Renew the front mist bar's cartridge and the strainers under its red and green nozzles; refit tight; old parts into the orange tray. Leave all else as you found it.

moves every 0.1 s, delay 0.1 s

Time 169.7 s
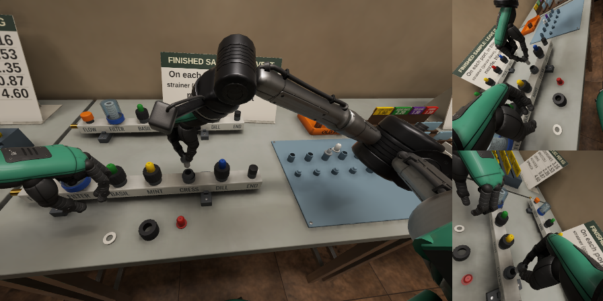C543 R481569319500600500419500559001t515535624i516556625m506545563r490542556l478542551e579552311 L442572292500600500437500422016t515469624i523438625m506438625r491460566l479461559e376526205 E481536

hold
hold
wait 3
R501500500
hold
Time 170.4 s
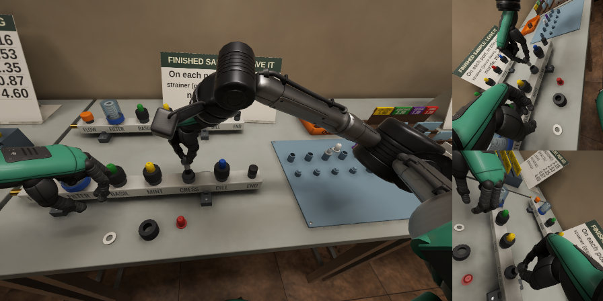C543 R481570319500600500419500559001t515535624i516556625m506545563r490542556l478542551e580552310 L442572292500600500437500422016t515469624i523438625m506438625r491460566l479461559e376526205 E481536

hold
hold
R499504500
R499509499
R499511499
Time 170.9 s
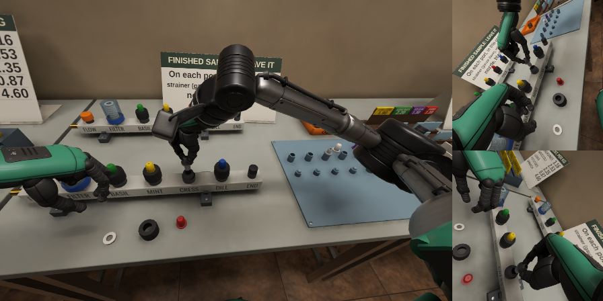C543 R481571319500600500419500559001t515535624i516556625m506545563r490542556l478542551e580553310 L442572292500600500437500422016t515469624i523438625m506438625r491460566l479461559e376526205 E481536

R500510499t503514495r500501500
R501509500
R501510500
R500510499
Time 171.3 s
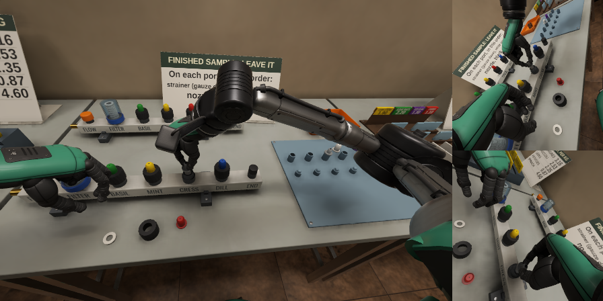C543 R481576319500600500419500559001t516535624i516556625m506545563r490543556l478542551e581555309 L442572292500600500437500422016t515469624i523438625m506438625r491460566l479461559e376526205 E481536

R500509499
R500505500
R500502500
hold
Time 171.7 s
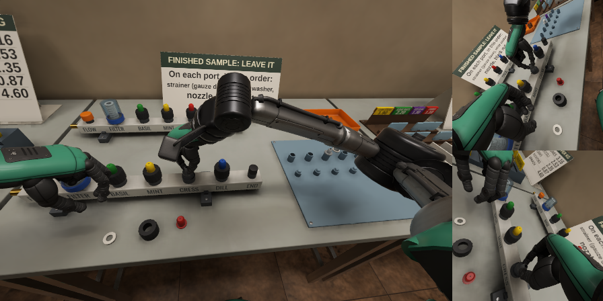C543 R481579319500600500419500559001t516535624i516557625m506545563r490543556l478542551e582556308 L442572292500600500437500422016t515469624i523438625m506438625r491460566l479461559e376526205 E481536

hold
Rt501510497i502490497
Rt500504499i500497499
Rt500499500i500501500
Rt500499500i500501500
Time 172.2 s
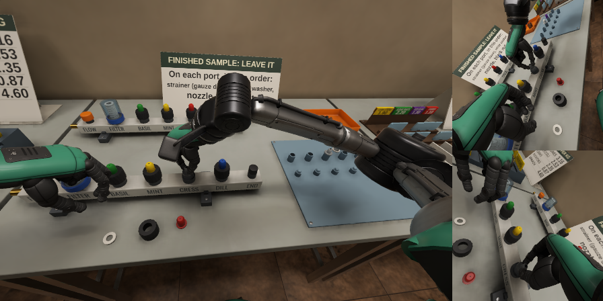C543 R481579319500600500419500559001t516535624i516557626m506545563r490543556l478542551e582556308 L442572292500600500437500422016t515469624i523438625m506438625r491460566l479461559e376526205 E481536

Rt500498500i500501500
Rt500498500i499502500
Rt500494500i499507500m500500502r500499501l500499501
Ri499507500r500500503
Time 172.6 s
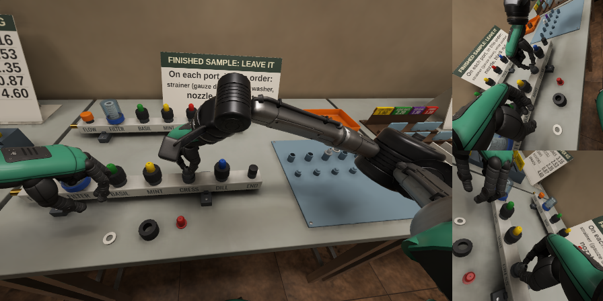C543 R481579319500600500419500559005t516532624i516559626m506545563r490543556l478542551e582556308 L442572292500600500437500422016t515469624i523438625m506438625r491460566l479461559e376526205 E481536

Rt499496500m500499507r500498506l500499504
Rm500499504r500499503l501497505
Rm500499507r500497504l501499506
Rm500500505r500499505
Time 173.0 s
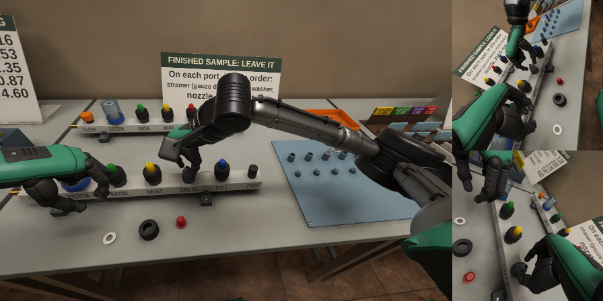C543 R481579319500600500419500559013t516527624i515566626m507544568r490541561l478540554e582556308 L442572292500600500437500422016t515469624i523438625m506438625r491460566l479461559e376526205 E481536

R500498500m500500505l500501503
R500491500r500500502l500500502
R501483500r500500501 L501499500
R503475500 L507498503
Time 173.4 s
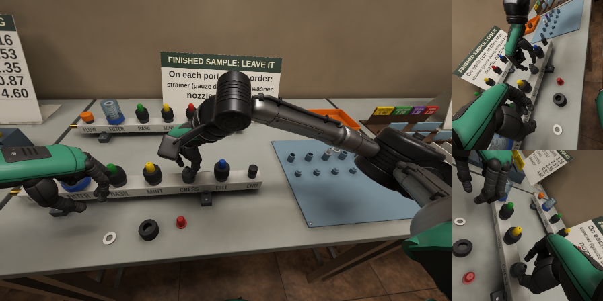C543 R481576319500600500419500559013t515527624i515566626m507543574r490540565l478539559e581555309 L442572292500600500437500422016t515469624i523438625m506438625r491460566l479461559e376526205 E481536

R507470500 L514496507
R516473501 L524494513
R526479502 L532493518e508479539
R538487503 L537493521e513474544
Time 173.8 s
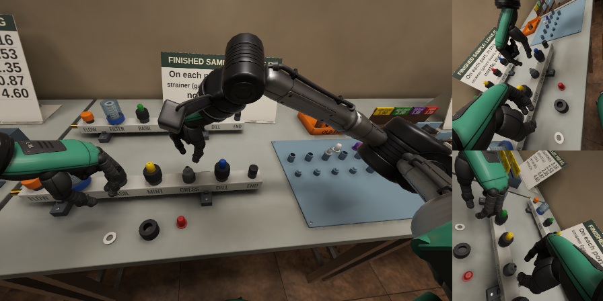C543 R484566319500600500419500559013t515527624i515566626m507543574r490540566l478539559e583551310 L448571295500600500437500422016t515469624i523438625m506438625r491460566l479461559e377522213 E481536

R547492503 L538493523500500500500
R552494502e552483464 L538493525
R553495502 L537495526
R553495503 L535497526
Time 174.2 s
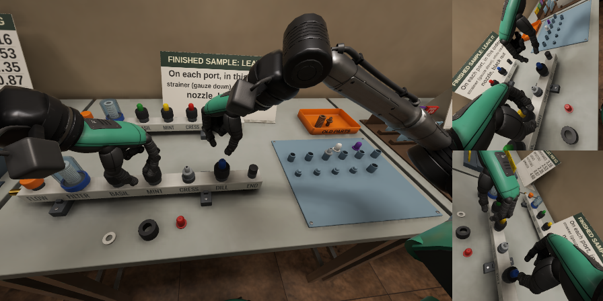C543 R503562320500600500419500559013t515527624i515566626m507543574r490540566l478539559e601546299 L464568305500600500437500422016t515469624i523438625m506438625r491460566l479461559e384512232 E481536

R553496503 L532499525
R551495503 L525501521e521492527
R547495502 L517503516
R536496502500500500500 L509507509
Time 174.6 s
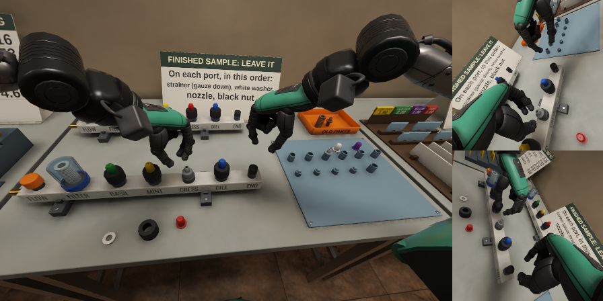C543 R525560321500600500419500559013t515527624i515566626m507543574r490540566l478539559e620532274 L478567315500600500437500422016t515469624i523438625m506438625r491460566l479461559e394508247 E481536

R524498501 L504510504
R512499501 L500507502500500500500
R504499501
L500500500
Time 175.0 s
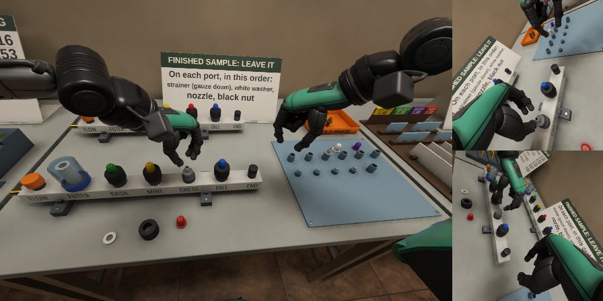C543 R537559322500600501419499559013t515527624i515566626m507543574r490540566l478539559e624522259 L481571318500600500437500422016t515469624i523438625m506438625r491460566l479461559e396509251 E481536

hold
hold
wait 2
R500501499
hold
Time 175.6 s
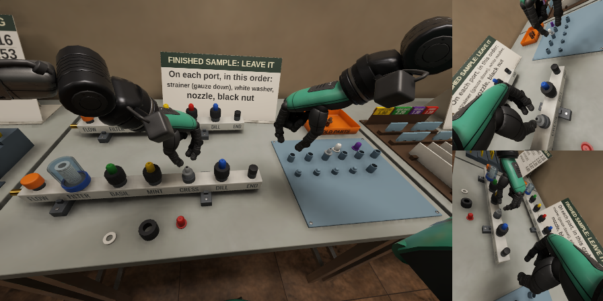C543 R537559322500600500419500559013t515527624i515566626m507543574r490540566l478539559e624522259 L481571318500600500437500422016t515469624i523438625m506438625r491460566l479461559e396509251 E481536

hold
hold
Lt500501500i500497501
Lt500510502i499487503m499506496
Lt500523503i497473503m499518477
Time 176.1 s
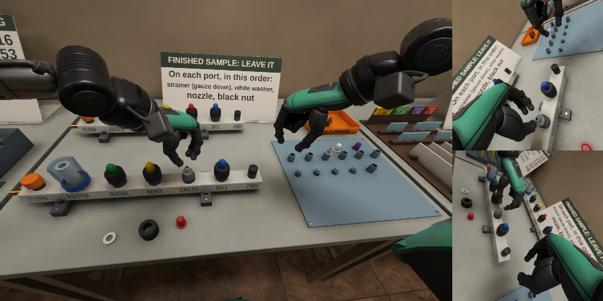C543 R537559322500600500419500559013t515527624i515566626m507543574r490540566l478539559e624522259 L481571318500600500437500422017t515470624i523436626m506438625r491460566l479461559e396509251 E481536

Lt500536500i494465499m500518461
Lt501530498i496472497m501512461
Lt501521496i495482495m501502473
hold
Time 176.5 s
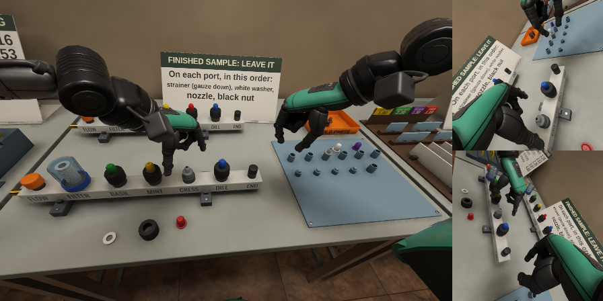C543 R537559322500600500419500559013t515527624i515566626m507543574r490540566l478539559e624522259 L481571318500600500437500422062t515505625i518399626m506458583r491460566l479461559e396509251 E481536

Lt500505498m500499494
hold
hold
L498492498t500494501i499501500
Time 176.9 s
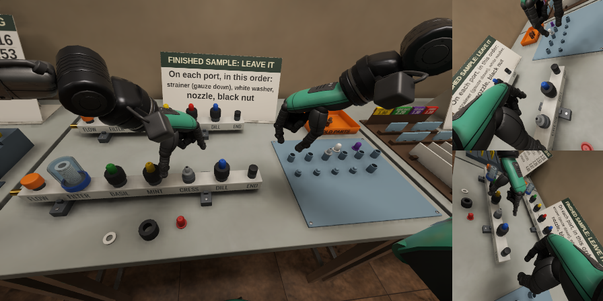C543 R537559322500600500419500559013t515527624i515566626m507543574r490540566l478539559e624522259 L481571318500600500437500422069t515512623i516398625m506457574r491460566l479461559e396509251 E481536

L495486496t500488502i499507501
L488487491500502500500t500485500i500511500
L481492485500503500500t500486494i500507499
L472496479500503500500t500488488e478506470
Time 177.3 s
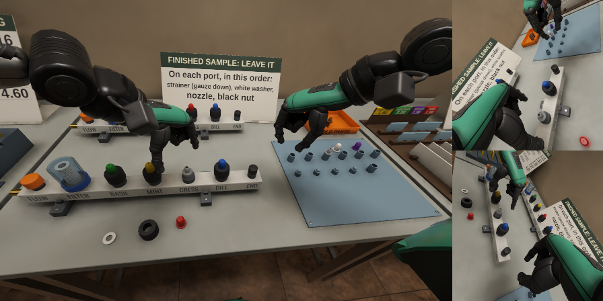C543 R537559322500600500419500559013t515527624i515566626m507543574r490540566l478539559e624522259 L477566316500600500436500423051t515498624i515409627m506457574r491460566l479461559e394508248 E481536

L467498474500504500500t501488484i500505490e475510463
L464500472500505500500t501490488i501511483e475515459
R500499500 L464500472500505500500t500494493i501510484e478517457
L464500472499505500500t500497497i501509490e480520455
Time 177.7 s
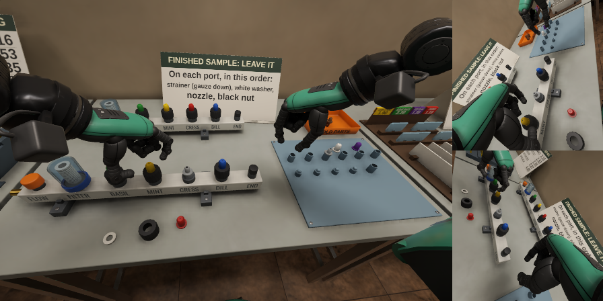C543 R537559322500600500419500559013t515527624i515566626m507543574r490540566l478539559e624522259 L463566305500600501431501427030t517483608i516420613m506457574r491460566l479461559e384513233 E481536

L464500472499505500500t500495499i500503497e485520455
Re500503502 L465502473500504500500t500496500i500503499
L467505475500504500500t500499500
L474514481499503501500t500499499i501504499m500500498r499500498l500499498
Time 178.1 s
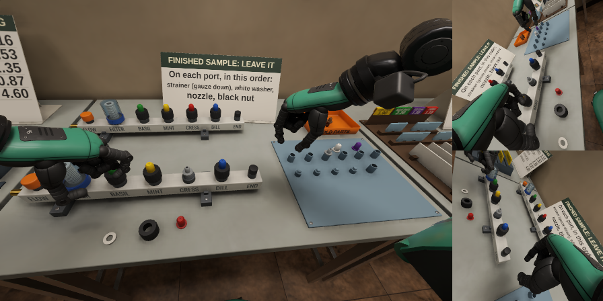C543 R537559322500600500419500559013t515527624i515566626m507543574r490540566l478539559e625523259 L448567293501600501427501432023t516479606i516425607m506457574r491460566l479461559e377522213 E481536

L482522487499503501500t500501500i500500501m500500501r499500500l500499500
L490527493t500499500i500502500m501500500
L496529497t500500501m500500501r500500501l500500501
L500529499t500499500i500503499
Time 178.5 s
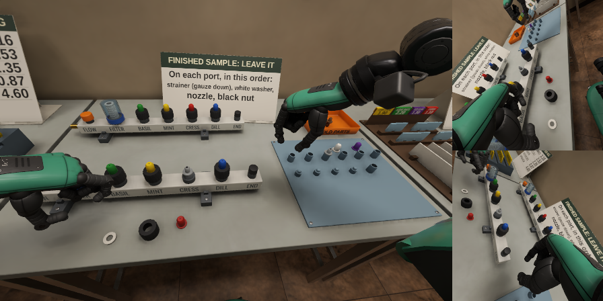C543 R537559322500600500419500559013t515527624i515566626m507543574r490540566l478539559e625523260 L441576288500600500424500435022t516479606i517427608m506457574r490460566l479460559e376529203 E481536

L500527499i500500501
L500527500i500499501
L500526500i500499500
L500524500
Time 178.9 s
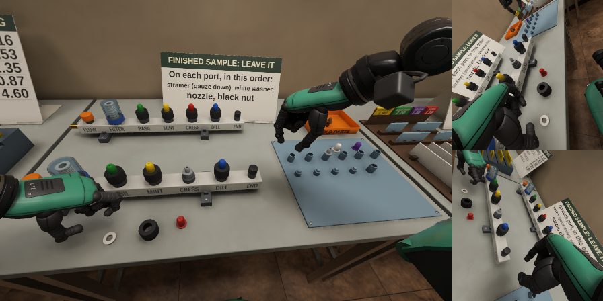C543 R537559322500600500419500559013t515527624i515566626m507543574r490540566l478539559e625523260 L441588288500600500424500435021t516478606i517428608m506457574r490460566l479461559e376531203 E481536

L500519500
L500511500
hold
L500500499
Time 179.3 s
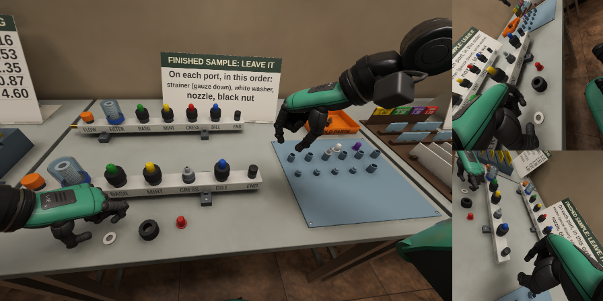C543 R537559322500600500419500559013t515527624i515566626m507543574r490540566l478539559e625523260 L441595288500600500424500435021t516478606i517428607m506457574r490460566l479461559e376533204 E481536

hold
L500501499
L501507498
L502514496
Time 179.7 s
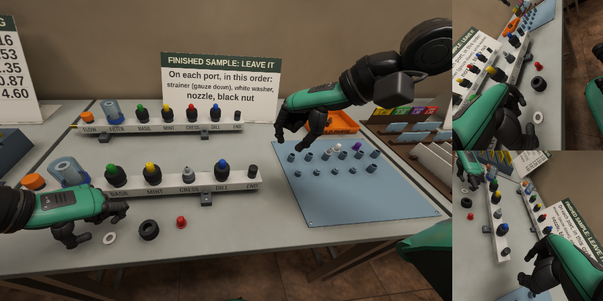C543 R537559322500600500419500559013t515527624i515566626m507543574r490540566l478539559e624523260 L441596288500600500424500435021t516478606i517428607m506457574r490460566l479461559e376533204 E481536

L501517497
L500516498
L500513500e499499503
L500509500e500498504
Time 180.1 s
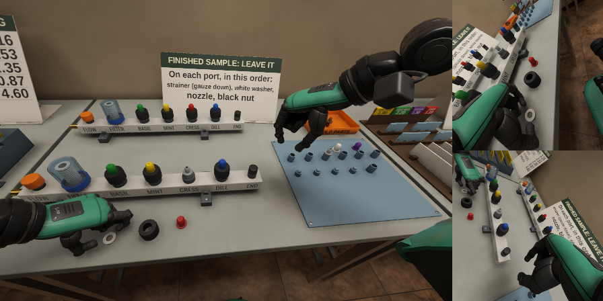C543 R537559322500600500419500559013t515527624i515566626m507543574r490540566l478539559e625523260 L441603286500600500424500435021t516478606i517428607m506457574r490460566l479461559e376534204 E481536

L500504500
hold
hold
hold
L500501500
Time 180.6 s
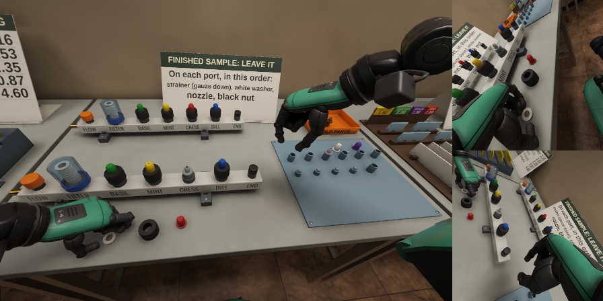C543 R537559322500600500419500559013t515527624i515566626m507543574r490540566l478539559e625523260 L441605286500600500424500435021t516478606i517428607m506457574r490460566l479461559e376534205 E481536

L500502500
L500502500
Li500500501
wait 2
Lt501495501i500504501
hold
Lt501496500i501505500
Lt501497500i501505500
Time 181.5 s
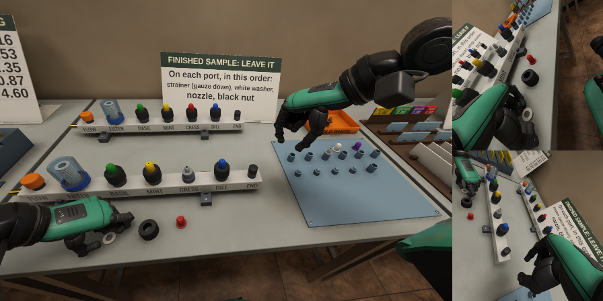C543 R537559322500600500419500559013t515527624i515566626m507543574r490540566l478539559e624523260 L441605287500600501424500435017t517475606i517431607m506457574r490460566l479461559e376534205 E481536

Li500505500
Li500504500
Lt500497501i500504501
Lt500501500i500501500
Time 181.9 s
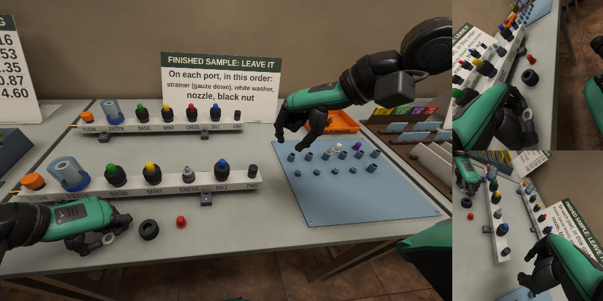C543 R537559322500600500419500559013t515527624i515566626m507543574r490540566l478539559e624523260 L441605287500600500424500435012t517473606i518436607m506457574r490460566l479461559e376534205 E481536

Lt500498499i500502499m500500498r500500498l500500498
Lm500500497r500500497
L499500500t500496499i500504499m500500497l501500497
L499496500m500500497r500500497
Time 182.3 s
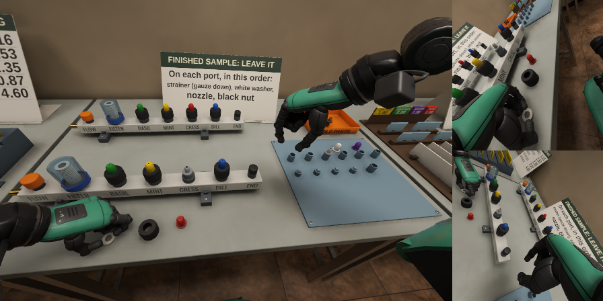C543 R537559322500600500419500559013t515527624i515566626m507543574r490540566l478539559e624523260 L441605287500600500424500435011t517472606i518437607m506457572r490460564l478461558e376534205 E481536

L500492500i501504499m500500497r500500497l501499498
L500490500
L500490500m500500497r500500497l500500498
L501490500
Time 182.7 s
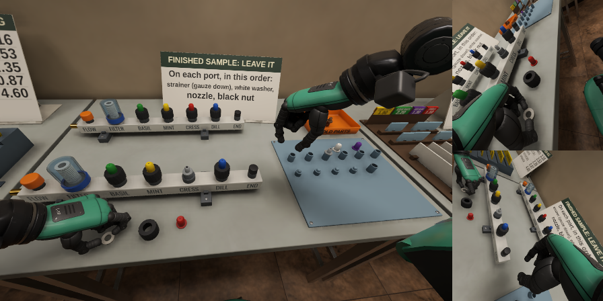C543 R537559322500600500419500559013t515527624i515566626m507543574r490540566l478539559e625523259 L441602287500600500424500435010t517471606i518437608m506457569r490460561l479460555e376534204 E481536

L501491500m500500497r500499498l500500498
L500491500
L500492500
Lm500499499r500499499l500499499
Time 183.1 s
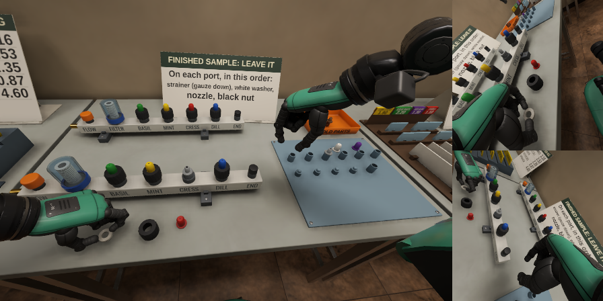C543 R537559322500600500419500559013t515527624i515566626m507543574r490540566l478539559e625523259 L441598287500600500424500435009t517471607i518436608m506456565r490459559l478460553e376533203 E481536

hold
hold
L500491500
L500481500
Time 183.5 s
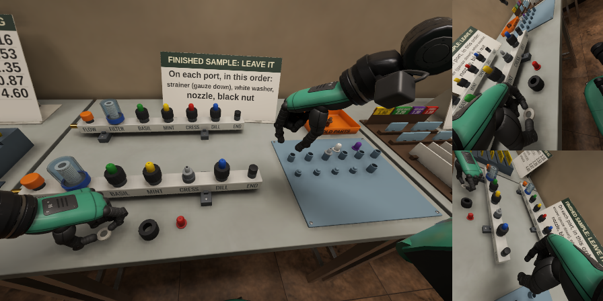C543 R537559322500600500419500559013t515527624i515566626m507543574r490540566l478539559e625523260 L441597287500600500424500435010t517471606i518436608m506456564r490458558l478459552e376533203 E481536

L500472500
L500466500
L500464500
L501464501
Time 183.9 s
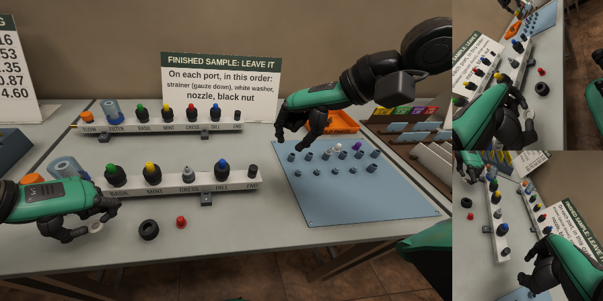C543 R537559322500600500419500559013t515527624i515566626m507543574r490540566l478539559e625523260 L441586287500600500424500435010t517471606i518436608m506456564r490458558l478459552e376531202 E481536

L505468505499499499500
L510473509e500486515
L516481514499498499500e502483522
L522488518499497498500e503483530
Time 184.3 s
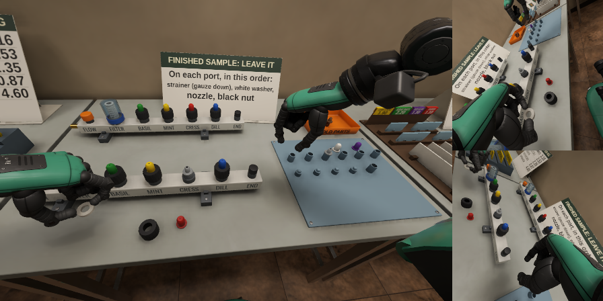C543 R537559322500600500419500559013t515527624i515566626m507543574r490540566l478539559e625523260 L444573289500600500425500434010t517471606i518436608m506456564r490458558l478459552e376528205 E481536

L527496522498496498500e505484537
L529498525499496498500e508483539
L530500526499496497500e511485540
L530500526499496497500e513487539
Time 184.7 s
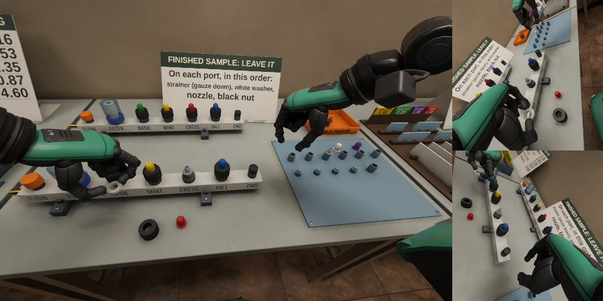C543 R537559322500600500419500559013t515527624i515566626m507543574r490540566l478539559e625523259 L455569297503600498429500430010t517471606i518436608m506456564r490458558l478459552e379520220 E481536

L530500525499496498500e516486538
L531500525499496498500
L530500526499496497500
L529501525500496497500
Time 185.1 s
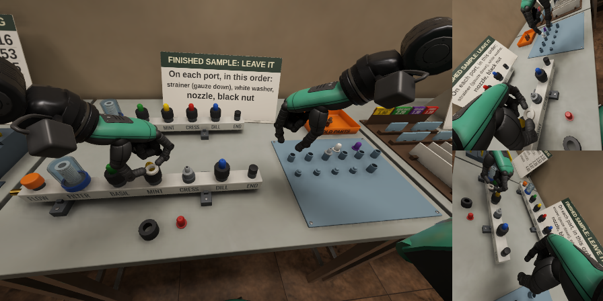C543 R537559322500600500419500559013t515527624i515566626m507543574r490540566l478539559e625523260 L468569309506600496433501426010t517471606i518436608m506456564r490458558l478459552e385514237 E481536

L525504521500496498500
L519508516500497498500e515496520
L511512509
L505513504
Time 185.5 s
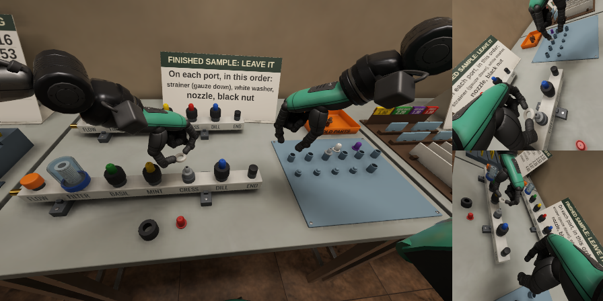C543 R537559322500600500419500559013t515527624i515566626m507543574r490540566l478539559e624523259 L479571318510599494437502423010t517471606i518436608m506456564r490458558l478459552e393512249 E481536

L501509501
L500503501
hold
hold
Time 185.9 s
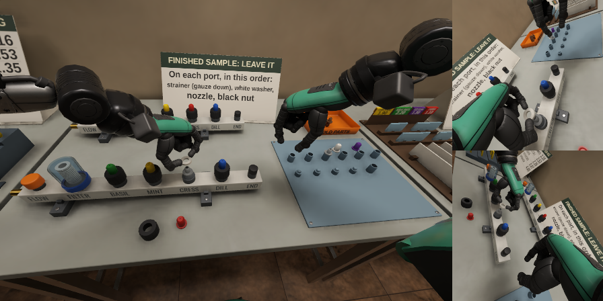C543 R537559322500600500419500559013t515527624i515566626m507543574r490540566l478539559e625523260 L481575319511599495437503422010t517471606i518436608m506456564r490458558l478459552e394513251 E481536

L500505499500500498500
L500511498501500497500
L499512499
L500510499
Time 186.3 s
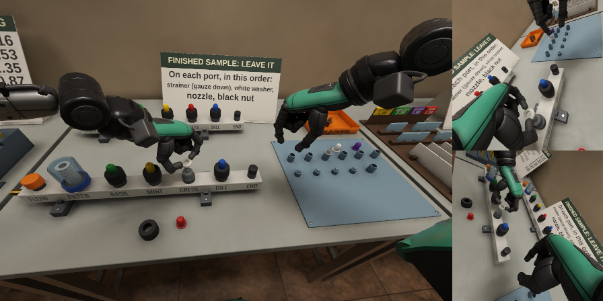C543 R537559322500600500419500559013t515527624i515566626m507543574r490540566l478539559e624523260 L481577319513599496437505422010t517471606i518436608m506456564r490458558l478459552e393515251 E481536

L500509500
L500508500
L500507500t501498499
L500506499
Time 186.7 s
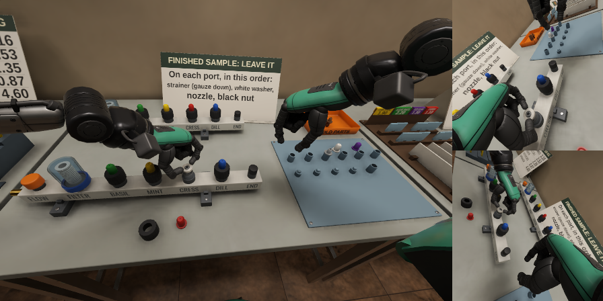C543 R537559322500600500419500559013t515527624i515566626m507543574r490540566l478539559e624523260 L481581319513599496437505422010t517471606i518436608m506456564r490458558l478459552e393517251 E481536

L500504499
hold
hold
Lt500499499i500503498
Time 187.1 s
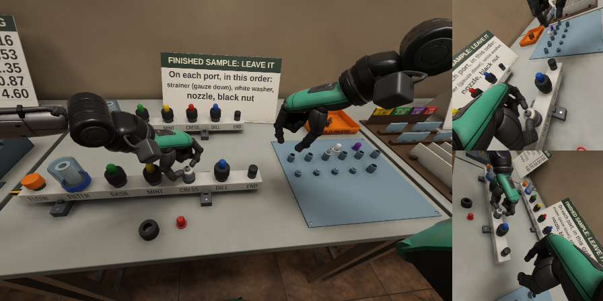C543 R537559322500600500419500559013t515527624i515566626m507543574r490540566l478539559e624523260 L481583319513599496437505422010t518471607i518436608m506456564r490458558l478459552e393517251 E481536

Li500501500
Lt500501500i500499500
Lt500502500i500499500
Lt500503500i500498500
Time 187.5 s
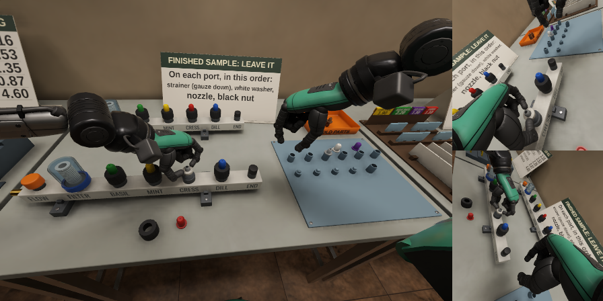C543 R537559322500600500419500559013t515527624i515566626m507543574r490540566l478539559e624523260 L481583319513599496437505422010t518471606i518436608m506456564r490458558l478459552e393517251 E481536

Lt500503500i500497500
Lt499505500i499494500m500501502r500500502l500500502
Li499494500m500501505r500501504l500500503
Li499496500m500500506l501502505
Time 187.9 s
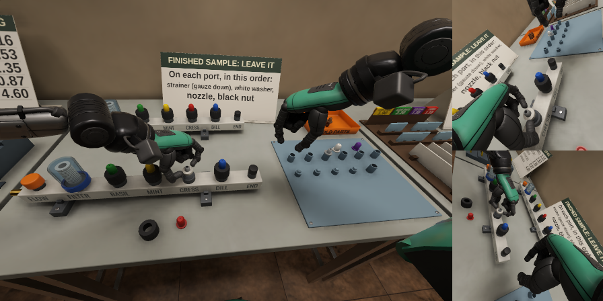C543 R537559322500600500419500559013t515527624i515566626m507543574r490540566l478539559e624523260 L481583319513599496437505422016t518475606i518432608m506456565r490458558l478459553e393517251 E481536

Lt499501500m500500506
L500498500m500500505r500500502
L500490500r500500502l500500502
L500481500m500500502r500500502l500500502
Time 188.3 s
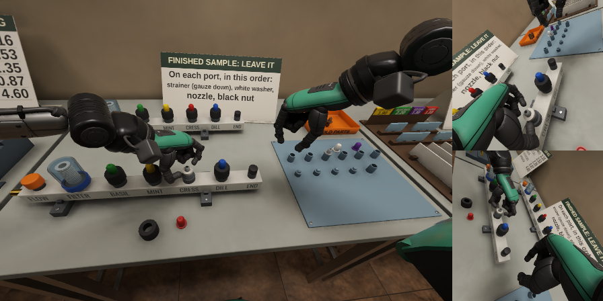C543 R537559322500600500419500559013t515527624i515566626m507543574r490540566l478539559e624523260 L481583319513599496437505422020t517478606i517428608m506457572r490459562l479461557e393517251 E481536

L501474500501500503500r500500502e503485497
L501471500502500507500r500500502e507477498
L502473499502500509500
L502477499503500509500
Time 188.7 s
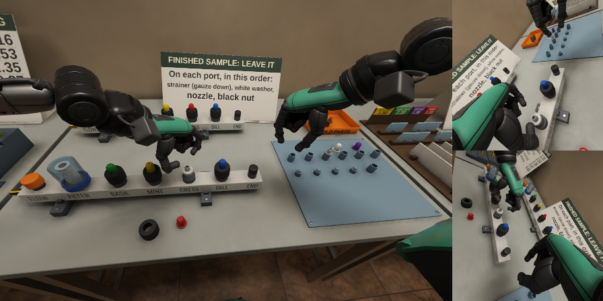C543 R537559322500600500419500559013t515527624i515566626m507543574r490540566l478539559e625523260 L481573319509600498437504422020t517478606i517428608m506457574r490459565l479461559e394511250 E481536

L501487500502500506500r500500501
hold
hold
L500500500
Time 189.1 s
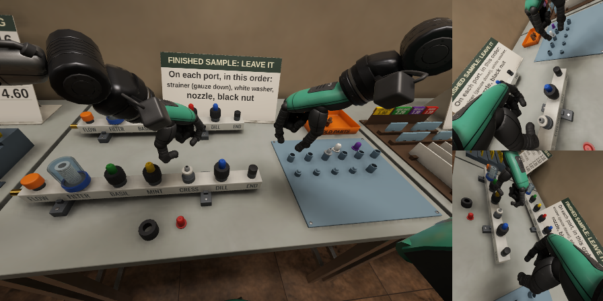C543 R537559322500600500419500559013t515527624i515566626m507543574r490540566l478539559e624523260 L481567319500600500437500422020t517478606i517428608m506457574r490459566l479461559e397506251 E481536

hold
Lt501502504i500497505m500500504
Lt501511513i501486514m499495522
Lt502523517i501474516m499477542
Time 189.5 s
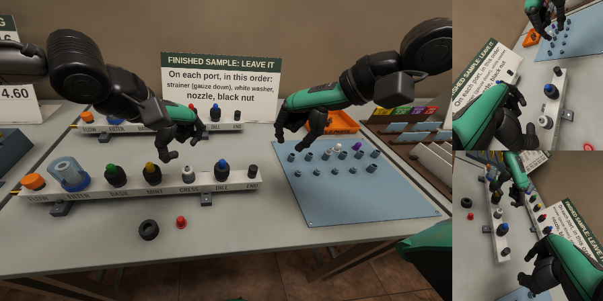C543 R537559322500600500419500559013t515527624i515566626m507543574r490540566l478539559e624523260 L481567319500600500437500422022t517479609i517426611m506457577r490459566l479461559e397506251 E481536

Lt498530512i504471509m500446544
Lt498523504i505484503m501444528
Li506492500m501460509
Lt499505499m501483500
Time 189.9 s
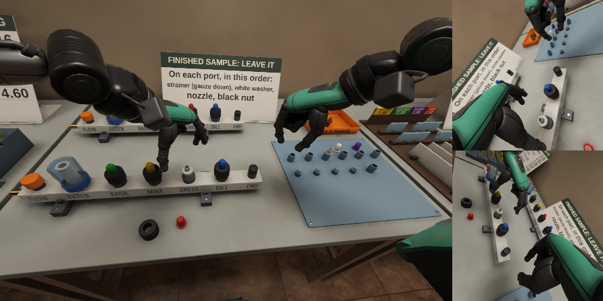C543 R537559322500600500419500559013t515527624i515566626m507543574r490540566l478539559e625523260 L481567319500600500437500422095t516509624i521396624m506404626r490459566l479461559e397506251 E481536

hold
hold
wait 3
L499501490t500492501i500503500m500504500
L498503478t500486501i500509500m500509500
